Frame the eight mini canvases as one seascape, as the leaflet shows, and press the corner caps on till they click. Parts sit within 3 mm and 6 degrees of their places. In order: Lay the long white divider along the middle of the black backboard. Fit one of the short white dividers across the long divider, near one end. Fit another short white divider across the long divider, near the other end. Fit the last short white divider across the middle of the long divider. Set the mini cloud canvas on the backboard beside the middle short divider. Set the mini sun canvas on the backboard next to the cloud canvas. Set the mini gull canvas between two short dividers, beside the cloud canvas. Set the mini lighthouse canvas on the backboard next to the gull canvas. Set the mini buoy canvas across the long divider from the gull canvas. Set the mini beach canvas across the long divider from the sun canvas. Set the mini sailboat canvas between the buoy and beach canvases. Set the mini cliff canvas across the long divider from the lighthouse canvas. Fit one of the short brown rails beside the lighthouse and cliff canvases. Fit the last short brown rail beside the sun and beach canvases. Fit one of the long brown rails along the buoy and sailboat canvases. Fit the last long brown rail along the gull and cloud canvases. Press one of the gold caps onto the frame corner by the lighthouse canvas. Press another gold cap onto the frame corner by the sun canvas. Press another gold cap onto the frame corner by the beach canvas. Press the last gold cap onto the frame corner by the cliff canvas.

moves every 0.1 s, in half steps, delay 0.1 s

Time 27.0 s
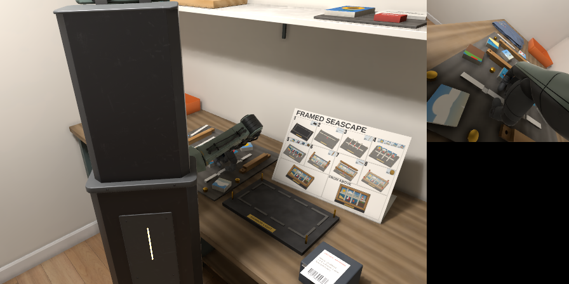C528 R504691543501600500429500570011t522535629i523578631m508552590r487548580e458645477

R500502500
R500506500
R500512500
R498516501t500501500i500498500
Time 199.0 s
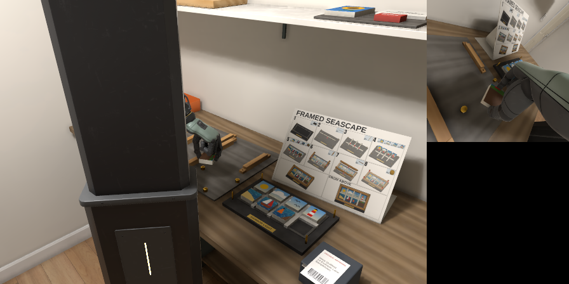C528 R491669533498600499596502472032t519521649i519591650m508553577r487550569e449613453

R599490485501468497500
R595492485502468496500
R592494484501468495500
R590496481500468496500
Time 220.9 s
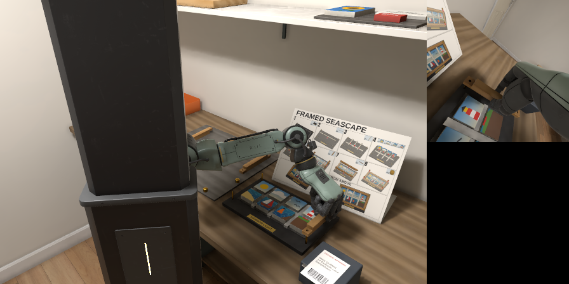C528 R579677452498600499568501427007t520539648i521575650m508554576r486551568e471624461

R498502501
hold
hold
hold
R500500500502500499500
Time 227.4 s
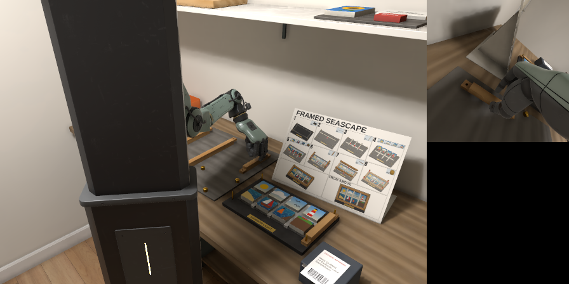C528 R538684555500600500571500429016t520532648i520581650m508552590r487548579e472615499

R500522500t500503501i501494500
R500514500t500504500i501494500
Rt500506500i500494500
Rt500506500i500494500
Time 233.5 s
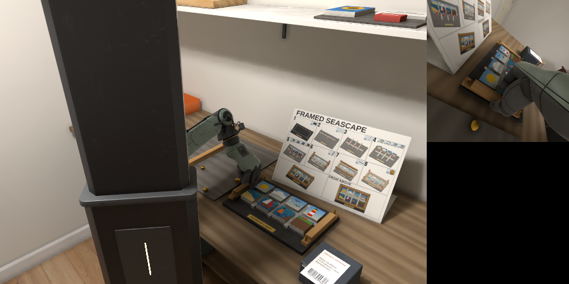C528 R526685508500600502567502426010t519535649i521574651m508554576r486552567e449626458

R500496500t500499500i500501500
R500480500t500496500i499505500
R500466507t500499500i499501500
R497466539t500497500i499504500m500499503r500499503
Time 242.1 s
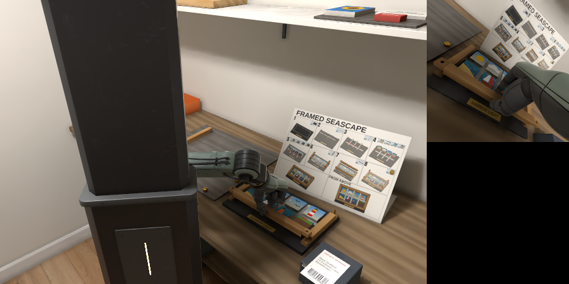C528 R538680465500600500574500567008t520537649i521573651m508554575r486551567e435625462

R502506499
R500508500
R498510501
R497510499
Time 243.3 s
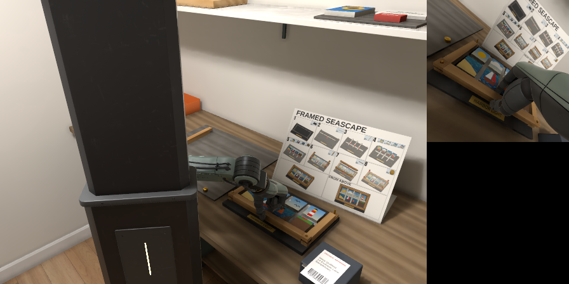C528 R538685465500600500574500567008t520537649i521573651m508554575r486551567e436625462

Rt501506499i500494499
R500498500t501500500i500499500
Rt500499500i500501500
hold
Rt500499500i500501500
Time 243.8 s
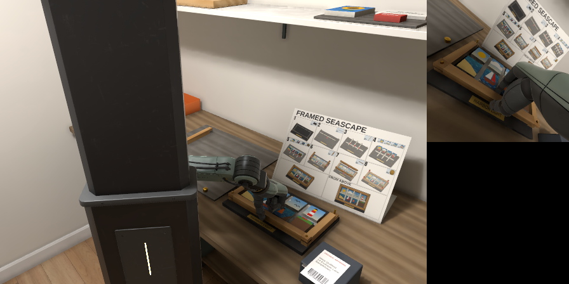C528 R538685465500600500574500567010t520535649i521574651m508554575r486551567e436625462

R500496500i500501500
R500482500t500495499i499505499m500500501r500500501
R499466505500498500500t500500499i499503499m500500502r500499504
R490464535500490500500t500497500i499505499m500500505r500498506
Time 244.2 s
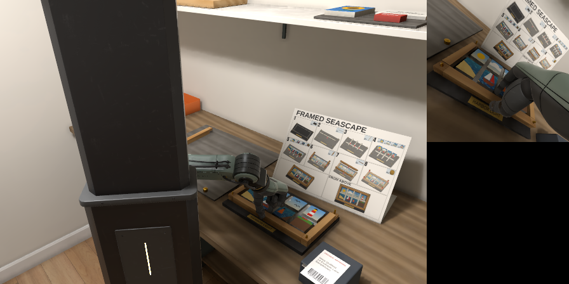C528 R538682465500600500574500567014t520533648i521577650m508554576r486551568e435625462

R481470568500480500500t500497501i500504500m500499505r500498507
R473482589500474500500t500498500i500503500m500499509r500499507
R467492599501470502500t500501500i500501500m499500505r500499506
R465498600503468501500t500501500m499502505
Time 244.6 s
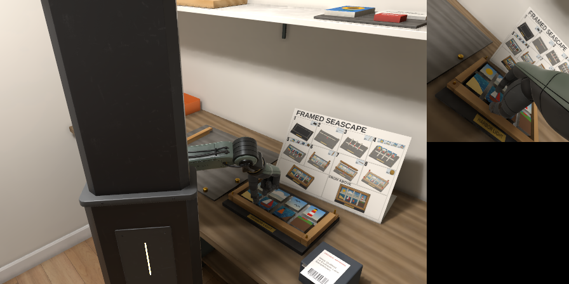C528 R533677481500600499563501578018t520530649i521581650m509553584r487549576e433625460

R465498600503468501500m500500503r500500502
R464500601503468501500m500500503r500500501
R461500601503468501500
R458500600503468501500m500500502
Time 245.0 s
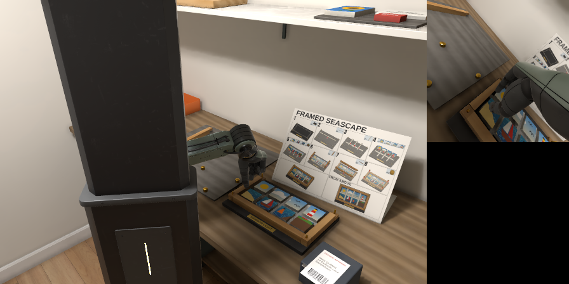C528 R525677503500600498542502591017t520531649i521581650m508553588r487548579e433625456

R456500601504468500500
R455502599504468500500
R454500597503468501500m500499501
R452500597503468501500
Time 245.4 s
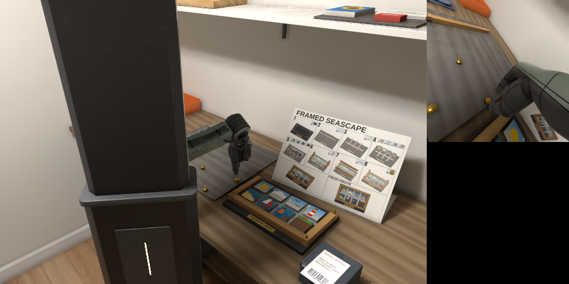C528 R515677525501600499518501598017t520531649i521581650m508553589r487548579e438625453

R452500597504468502500
R449500596504468502500
R449500596503466501500
R448500594503468501500
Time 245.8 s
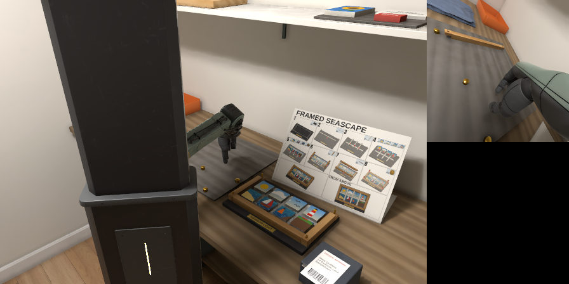C528 R504677546501600499494501600017t520531649i520581650m508552590r487548579e447626457

R447500593502468503500
R445500594502468503500
R443500594503468501500
R441500591503468501500
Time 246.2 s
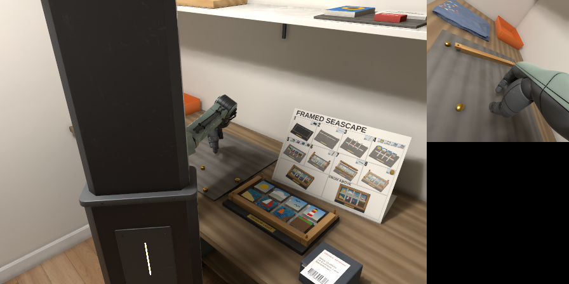C528 R492677567500600499469501595017t520531649i520581650m508552590r487548579e456625468

R440500589503468501500
R439498590503468501500
R438500589501468502500
R435500588501468502500
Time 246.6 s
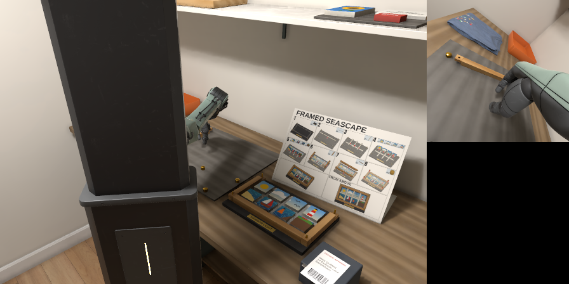C528 R478677587501600499447501585017t520531649i520581650m508552590r487548579e462622484

R436500585501470502500
R444502571503474501500
R454506556503480501500
R468508537501486502500
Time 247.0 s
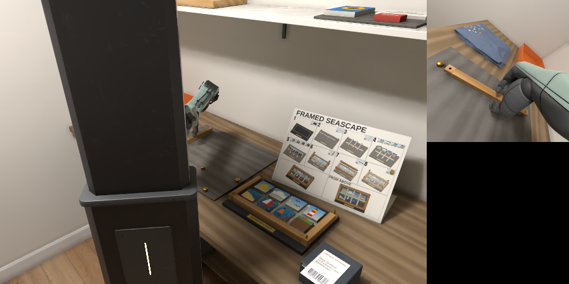C528 R465677604501600499430501571017t520531649i520581650m508552590r487548579e464615502

R482506522501492502500
R492504509503496501500
hold
hold
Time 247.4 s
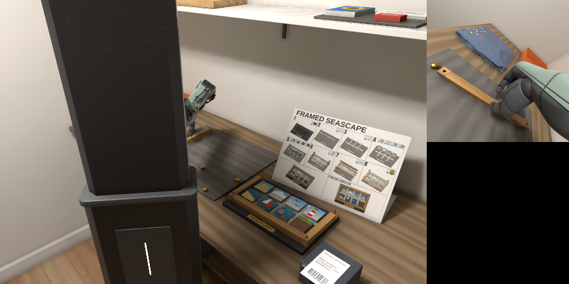C528 R461679608500600500426501567017t520531649i520581650m508552590r487548579e464612509

hold
R503518501
R503536501
R501540502
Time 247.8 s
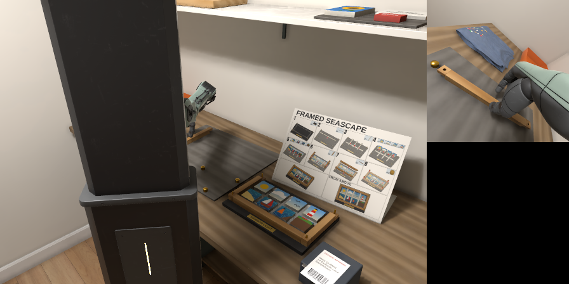C528 R461681608500600500426500567017t520531649i520581650m508552590r487548579e464612509

R501532502t500502500i500498500
R500524500t500506500i500495500
R499516498
R499508498t500505500i500495500
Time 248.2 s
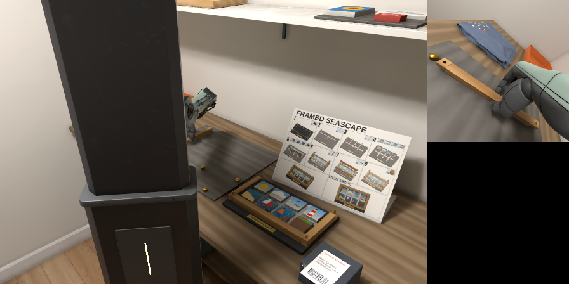C528 R461688608500600500426500567012t520535649i521578650m508552590r487548579e464610511

Rt500505500i501495500
Rt499500500i501495500
Rt500502499i500498499
Rt500506498i500494498m500500498r500500498
R500500500t501511497i501491497m500499496r500500496
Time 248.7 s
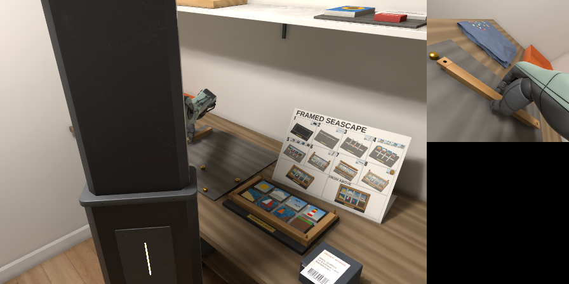C528 R461689608500600500426500567008t520537649i521575650m508552590r487548579e464610511

R500492500t501511497
R500482500t501511497i502491497m500500496r500500496
R500470500m500500496r500500497
R500462500m500500496r500500497
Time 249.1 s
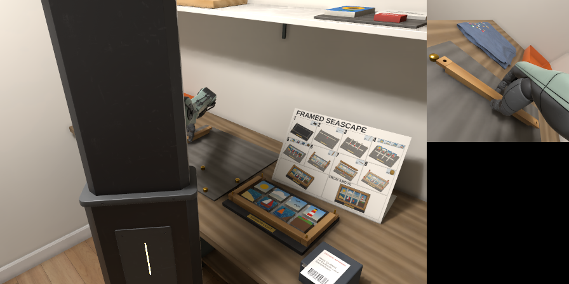C528 R461686608500600500426500567006t520538648i521574650m508552585r487548575e464611510

R500472500m500500496r500501497
hold
Rm500500496r500501497
hold
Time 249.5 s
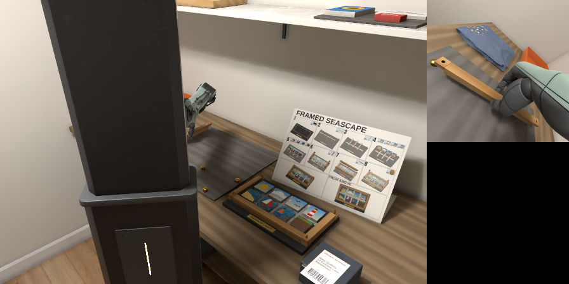C528 R461682608500600500426500567006t520538648i522575650m508552580r487549571e464612509

R500496500m500501497r500501497
R502482499
R505466493500502500500
R515456473500510500500m500501498r500502499
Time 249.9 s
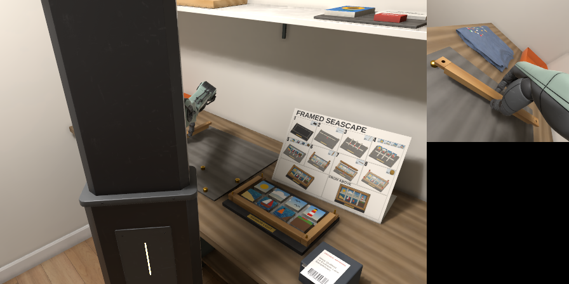C528 R462679608500600500426500567006t520538648i522575650m508553577r487550568e464612509

R526454453500516500500
R538462434500522500500
R548476419500528500500
R554490414500532500500
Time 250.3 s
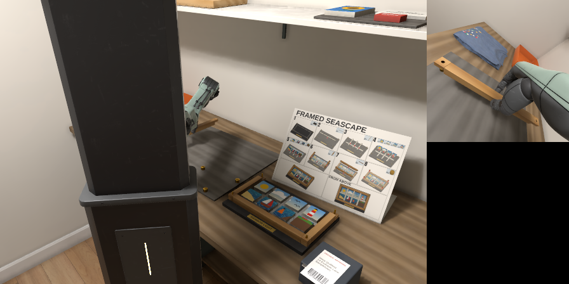C528 R468670596500600501436500577007t520539648i522575650m508554575r487552567e463618497

R558498412498532501500
R561502412498532501500
R563502416497532499500
R564502418497532499500t502510498
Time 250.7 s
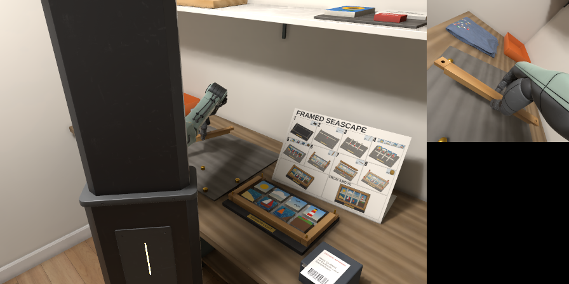C528 R481669577500600501457499590007t520539648i522575650m508554575r487552567e459624478

R565500417499532498500
R565500417499532498500
R566502418499532498500
R570502421497534499500
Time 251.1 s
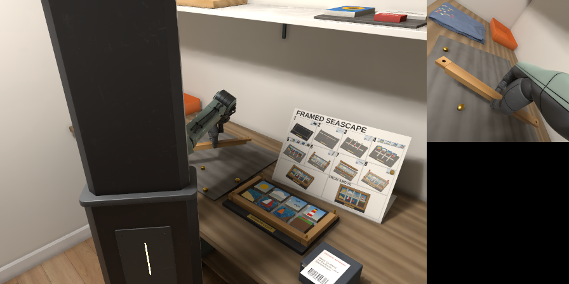C528 R496669559500600502480498598007t520539649i522575650m508554575r487552567e454626464

R571502423497534499500
R571502423496532498500
R573500422498532497500
R574500423499532498500
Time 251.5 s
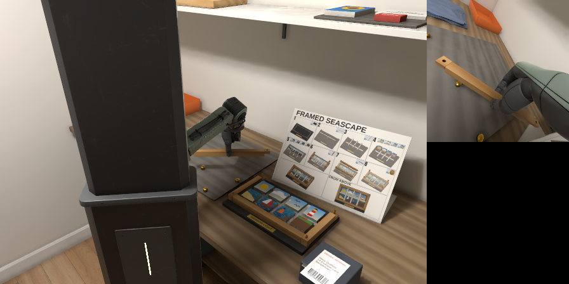C528 R511669542500600501506499600007t520539649i522575650m508554575r487552567e449626458

R575500425497532499500
R576502427496534498500
R577502429498534497500
R579502429499532498500
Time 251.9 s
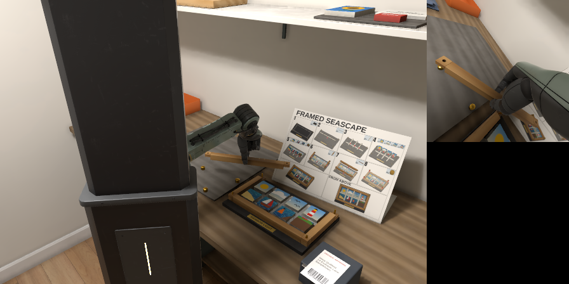C528 R528669525501600501530499595007t520539649i522575650m508554575r487552567e447626457

R579500429497532499500
R580500431496534498500
R584500434496534498500
R585504435497532499500
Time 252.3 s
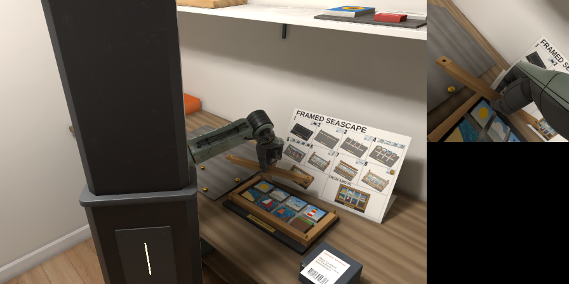C528 R545669510501600500553499585007t520539649i522575650m508554575r487552567e450626459

R586506437499532498500
R578518444499528498500
R566532453496524498500
R544538468496518498500
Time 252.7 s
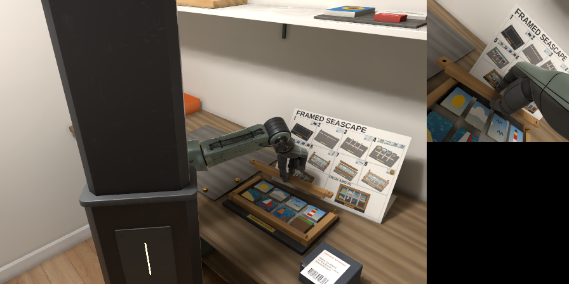C528 R563672497501600500570500571007t520539649i522575650m508554575r487552567e459626460

R523536484499510498500
R510528494
R503516498
R502508499
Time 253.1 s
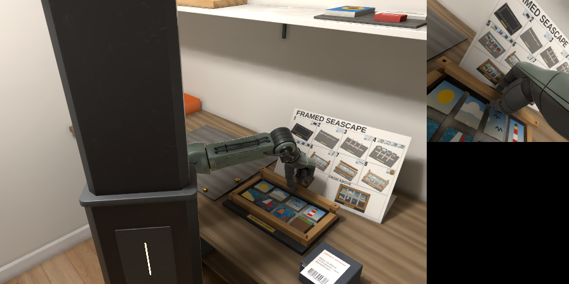C528 R568680494501600499575500566007t520539649i522575650m508554575r487552567e462625460

R500504500499500498500t502510497i500490498
hold
R500500500
hold
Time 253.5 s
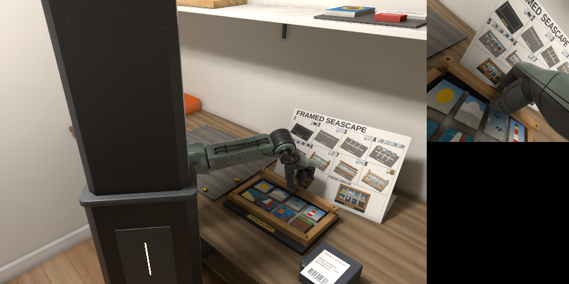C528 R568680494502600499575500566006t521539649i521575650m508554575r487552567e462625460

hold
hold
R499500498500498500500
R497500499502496499500
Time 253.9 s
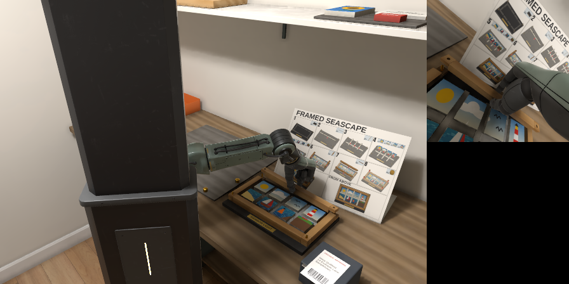C528 R568680494502600498575500567006t521539649i521575651m508554575r487552567e462625460

R498498501502494499500
R500498500500494500500
R500500500500494500500
R499500498502494499500
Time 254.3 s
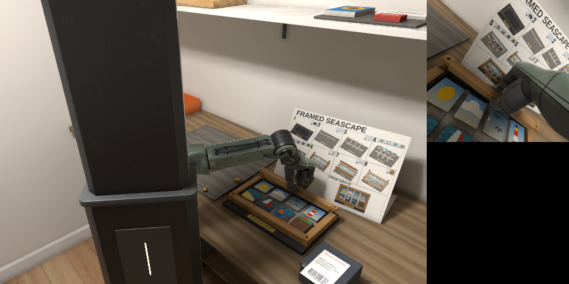C528 R568680494502600499572499570006t521539649i521575651m508554575r487552567e462625460

R499498498502494499500
hold
R498500501501496502500
hold
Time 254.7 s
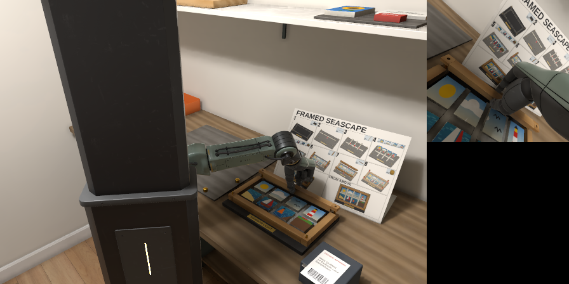C528 R567681494503600500569498572006t521539649i521575651m508554575r487552567e463625460

Rt500509498i502489497
hold
hold
R500500500
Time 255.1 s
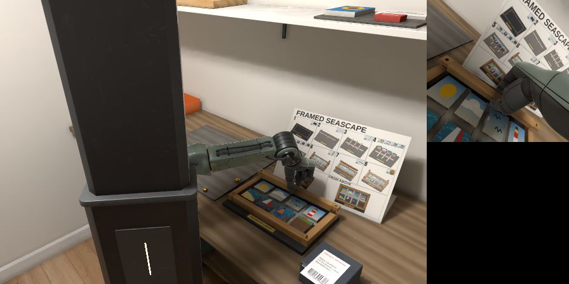C528 R567681494502600500568498573007t521539649i521575650m508554575r487552567e463625460

R503502501499500498500
R503504501
R500508500
R498510501
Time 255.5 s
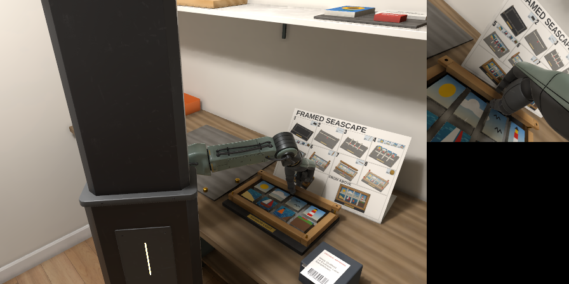C528 R568681494503600500568498573007t521538649i521575650m508554575r487552567e463625460

R498514501
R500500500
hold
hold
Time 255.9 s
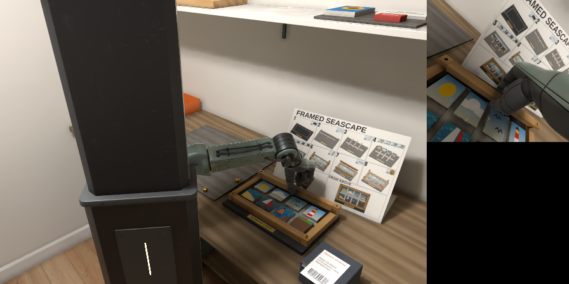C528 R568682494503600500568498573007t520538649i521574650m508554575r487552567e464625460

hold
hold
hold
R500496500
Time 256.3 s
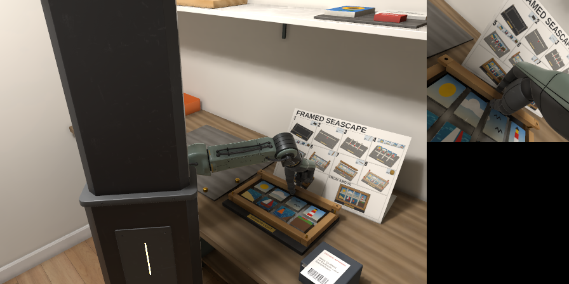C528 R568682494503600500568498573007t520538649i521574650m508554575r487552567e464625460

R498494501
R498494501
R500494500
hold
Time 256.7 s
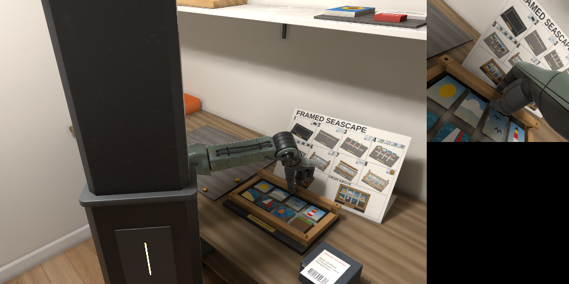C528 R568681494503600500568498573007t520538649i521574650m508554575r487552567e463625460

R500498500
R500498500
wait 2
R500500500500502500500
hold
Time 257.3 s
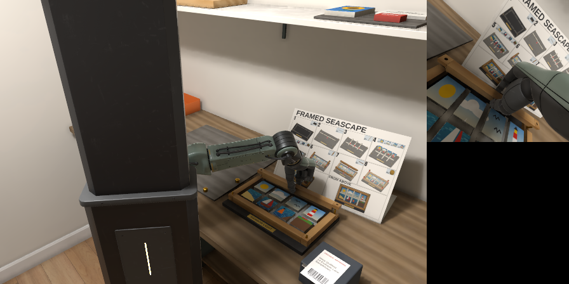C528 R568680494503600500568498573007t520538649i521574650m508554575r487552567e463625460

R498500501500504500500
R498502501499504498500
R498502501499504498500
R498502501500504500500
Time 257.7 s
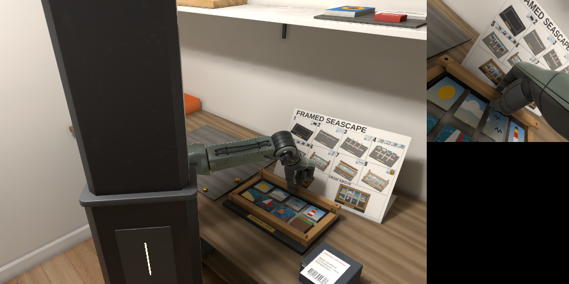C528 R568681494503600500570498571007t520538649i521574650m508554575r487552567e463625460

R500502500500504500500
hold
hold
hold
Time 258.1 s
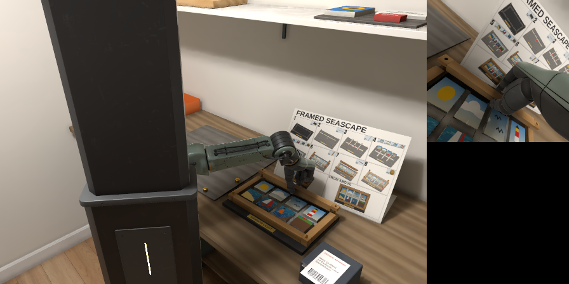C528 R568681494503600499572498569007t520538649i521574650m508554575r487552567e462625460

R497500499
R497502499
R500504500
R502508499
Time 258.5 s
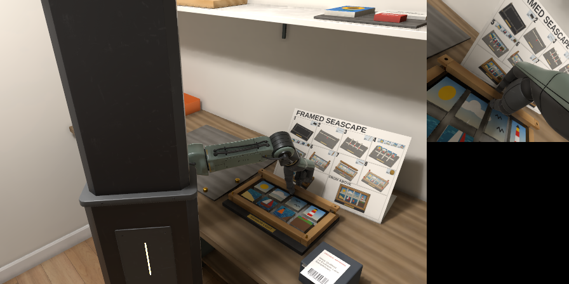C528 R567682494503600499572498569007t520538649i521574650m508554575r487552567e462625460

R500508500
R500508500
R500508500
R500508500
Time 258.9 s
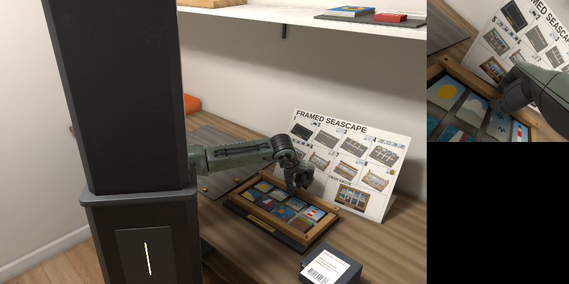C528 R567684494503600499572498570007t520538649i521574650m508554575r487552567e462625460

R500508500
hold
R498502501
R498502501
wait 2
